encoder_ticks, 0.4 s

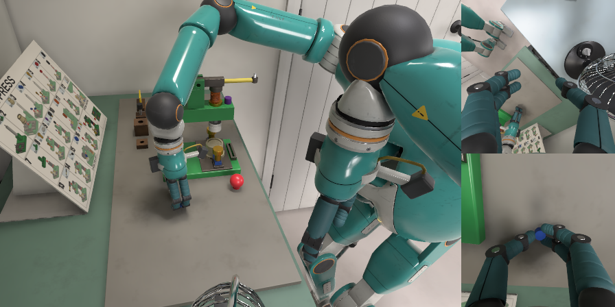R joints 124 52 -110 87 114 -63 -44, 554 -124 29, -4 7 -100, -8 99 8, 7, tips 0 -12 145, 12 12 146, -12 11 146. L joints 110 74 -47 107 110 -114 -79, 445 223 269, 0 0 -100, 81 58 0, 56, tips 0 37 145, 12 -36 146, -12 -36 147. Torso joints 399. Base. Camera 674 430 599, -33 -72 -61, -92 38 5
3464,2639,802,3033,3349,1334,1551,7,0,-12,145,12,12,146,-12,11,146,3296,2885,1518,3270,3295,746,1151,56,0,37,145,12,-36,146,-12,-36,147,399,0,0,2048

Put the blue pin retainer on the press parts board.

3463,2639,802,3033,3349,1335,1551,16,0,-17,145,12,18,146,-12,16,146,3296,2885,1518,3270,3295,746,1151,56,0,38,146,12,-36,146,-12,-36,147,398,0,0,2048
